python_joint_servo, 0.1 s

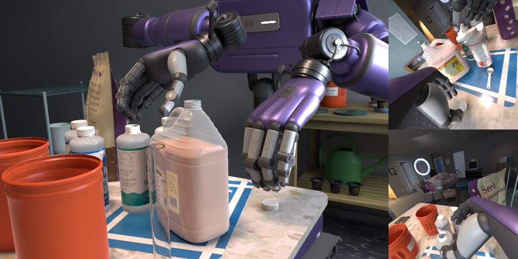R joints 94 -7 -93 78 38 -112 169, 880 95 257, 70 14 -70, 21 -98 2, 97, tips 26 21 218, 37 143 219, 7 144 219, -22 144 213, -48 148 191. L joints 39 50 -30 114 50 -79 22, 756 397 86, -1 0 -100, -96 29 1, 53, tips 26 -43 217, 36 -121 220, 7 -122 219, -22 -122 213, -48 -126 191. Torso joints 415. Camera 1528 768 386, -77 -61 -21, -61 79 -4
right.servo_j([1.633, -0.117, -1.629, 1.368, 0.663, -1.962, 2.949])
right.gripper.move(0.097)
right.move_thumb(0.026, 0.021, 0.218)
right.move_index(0.037, 0.143, 0.219)
right.move_middle(0.007, 0.144, 0.219)
right.move_ring(-0.022, 0.144, 0.213)
right.move_little(-0.048, 0.148, 0.191)
left.servo_j([0.687, 0.869, -0.521, 1.988, 0.865, -1.370, 0.391])
left.gripper.move(0.053)
left.move_thumb(0.026, -0.043, 0.217)
left.move_index(0.036, -0.121, 0.220)
left.move_middle(0.007, -0.122, 0.219)
left.move_ring(-0.022, -0.122, 0.213)
left.move_little(-0.048, -0.126, 0.191)
torso.move(0.415)

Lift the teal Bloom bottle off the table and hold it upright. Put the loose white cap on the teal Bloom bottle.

right.servo_j([1.598, -0.126, -1.623, 1.338, 0.606, -1.953, 2.966])
right.move_thumb(0.026, 0.020, 0.218)
left.servo_j([0.669, 0.870, -0.522, 1.989, 0.850, -1.350, 0.393])
left.move_thumb(0.027, -0.042, 0.217)
left.move_middle(0.007, -0.122, 0.220)
